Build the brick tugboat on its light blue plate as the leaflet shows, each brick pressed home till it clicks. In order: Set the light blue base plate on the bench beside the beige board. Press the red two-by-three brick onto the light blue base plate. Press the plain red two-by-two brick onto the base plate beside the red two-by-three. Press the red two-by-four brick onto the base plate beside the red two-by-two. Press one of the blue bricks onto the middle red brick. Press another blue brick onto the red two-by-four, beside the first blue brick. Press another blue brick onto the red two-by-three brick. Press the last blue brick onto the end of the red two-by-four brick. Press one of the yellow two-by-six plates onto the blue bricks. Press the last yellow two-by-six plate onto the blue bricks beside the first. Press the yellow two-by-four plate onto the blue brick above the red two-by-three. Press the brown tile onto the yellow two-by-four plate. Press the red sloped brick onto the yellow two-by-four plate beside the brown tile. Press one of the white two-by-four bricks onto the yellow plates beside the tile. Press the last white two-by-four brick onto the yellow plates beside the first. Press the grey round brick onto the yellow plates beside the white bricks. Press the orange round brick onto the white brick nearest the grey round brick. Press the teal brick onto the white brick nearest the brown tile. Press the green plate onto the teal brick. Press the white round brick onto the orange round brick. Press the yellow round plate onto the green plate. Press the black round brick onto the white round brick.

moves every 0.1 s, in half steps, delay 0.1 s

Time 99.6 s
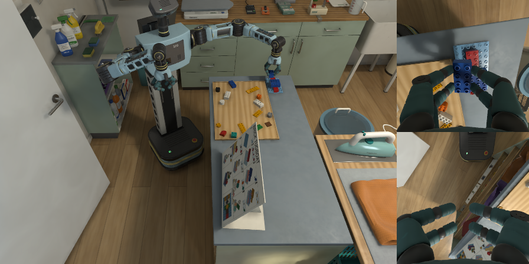C549 R446723528500600500586500551019t519482609i519517609m481517609r481483609e375697531 L617772629499600499600501492025t518519630i519478631m481479631r481520630e557715676

L519512521
hold
Lt500477490
hold
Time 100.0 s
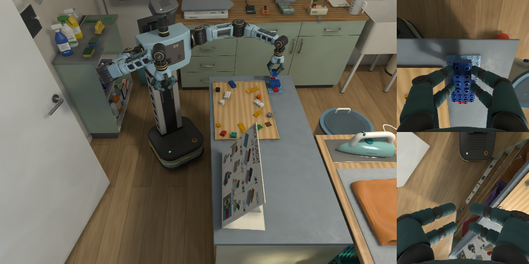C549 R446723528500600500586500551019t519482609i519517609m481517609r481483609e375697531 L621774633499600500600501499025t518519630i519478631m481479631r481520630e557715676

hold
hold
hold
L496498500
hold
L496496500
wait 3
L497512497499502503500
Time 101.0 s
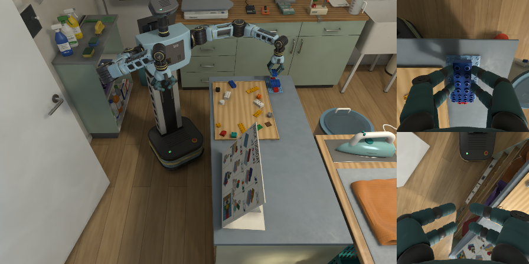C549 R446723528500600500586500551019t519482609i519517609m481517609r481483609e375697531 L620774633500600500600500500025t518519630i519478631m481479631r481520630e557715676

L498528494500504504500
L498538494
L499540496
L499528496
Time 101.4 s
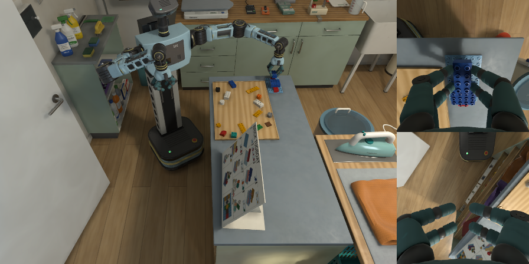C549 R446723528500600500586500551019t519482609i519517609m481517609r481483609e375697531 L621779632498600500600502498025t518519630i519478631m481479631r481520630e558716673

L497516497
L497508497
L497508499
L497512499
